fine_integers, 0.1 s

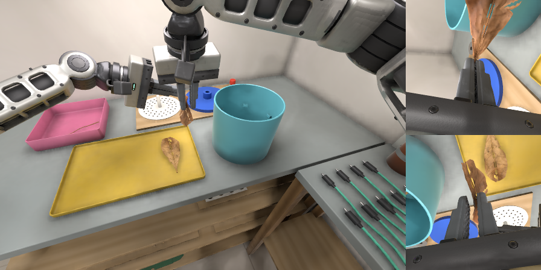R 448 -40 1042, 19 2 -98, -9 100 1, 12. L 535 -17 1028, 15 -91 -39, -7 38 -92, 1. Base. Head -10 43. Camera 121 -15 1250, 72 -13 -69, -18 -98 0
44827,-3977,104246,-1319,29464,220,1193,53460,-1651,102803,-2102,25361,-16856,87,0,0,0,-1814,7568

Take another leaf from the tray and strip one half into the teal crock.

44814,-3772,104346,-1326,29463,235,924,53456,-1661,102798,-2105,25363,-16851,0,-15,1,-3,-1811,7568
